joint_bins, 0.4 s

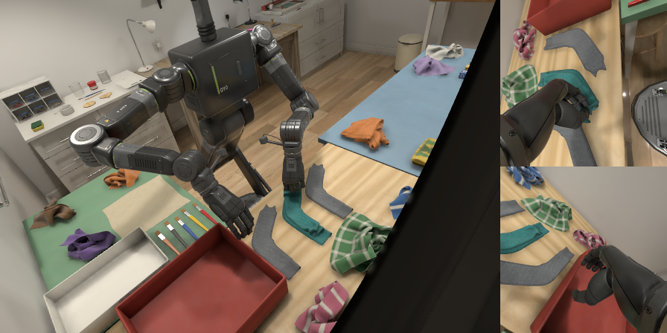R joints 75 77 -85 110 -116 48 -148, 461 -360 971, 0 0 -100, 98 17 0, 55, tips 15 12 124, 21 82 125, 4 82 125, -12 83 121, -28 85 110. L joints 40 5 -57 90 35 -88 5, 391 -62 847, -17 25 -95, -53 79 31, 0, tips 16 -43 122, 21 -59 124, 4 -54 124, -12 -53 122, -28 -55 109. Torso joints 357. Base. Camera 944 -614 1619, -63 44 -64, 67 72 -17

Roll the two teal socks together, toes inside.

128 128 128 128 128 128 128 147 128 128 128 128 128 128 128 128 128 128 128 128 128 128 128 125 131 127 135 127 126 131 0 128 128 128 128 128 128 128 128 128 128 128 128 128 128 128 128 133 125 128
